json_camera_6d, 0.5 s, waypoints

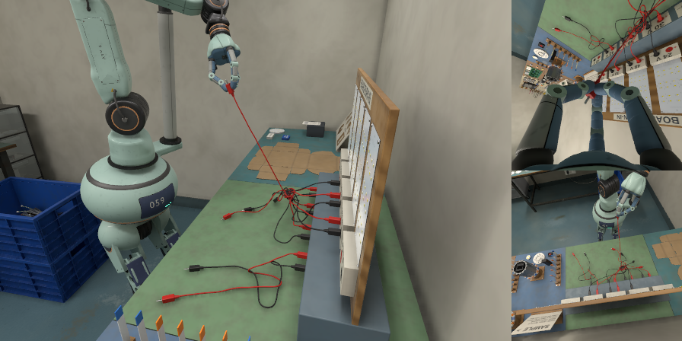R -71 -238 817, 21 97 -16, 98 -21 -1, 3, tips 0 -12 145, 3 2 142, -11 7 146. Base. Camera 556, -1 -92 -40
{"arm": {"position": [-0.071, -0.238, 0.817], "rotation": [0.042, 0.156, 0.987, 0.978, -0.210, -0.008], "gripper": 0.003, "thumb": [0.000, -0.012, 0.145], "index": [0.003, 0.002, 0.142], "middle": [-0.011, 0.007, 0.146]}, "base": [0.000, 0.000, 0.000]}

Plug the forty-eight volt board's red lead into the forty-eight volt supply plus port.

{"arm": {"position": [-0.076, -0.248, 0.813], "rotation": [0.042, 0.157, 0.987, 0.978, -0.210, -0.008], "gripper": 0.010, "thumb": [-0.003, 0.012, 0.129], "index": [-0.003, -0.001, 0.139], "middle": [0.015, -0.020, 0.118]}, "base": [0.000, 0.000, 0.000]}
